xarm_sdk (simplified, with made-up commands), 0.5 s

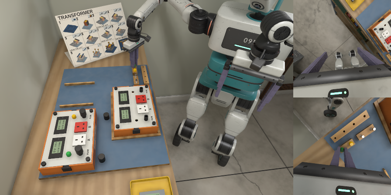R 154 -540 52, 0 -1 -100, 98 -17 0, 16. L 440 22 293, 0 0 -100, 0 -100 0, 128. Base. Camera 1001 -63 771, -63 -29 -72, -45 89 4
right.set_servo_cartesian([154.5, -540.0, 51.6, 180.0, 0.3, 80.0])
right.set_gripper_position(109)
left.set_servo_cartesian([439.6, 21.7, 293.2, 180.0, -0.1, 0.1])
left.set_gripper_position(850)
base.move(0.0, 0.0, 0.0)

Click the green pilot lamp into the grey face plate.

right.set_servo_cartesian([169.5, -530.9, 109.3, 180.2, 0.0, 80.7])
right.set_gripper_position(47)
left.set_servo_cartesian([439.6, 21.7, 293.3, 180.0, -0.1, 0.1])
base.move(0.2, 0.0, 0.0)
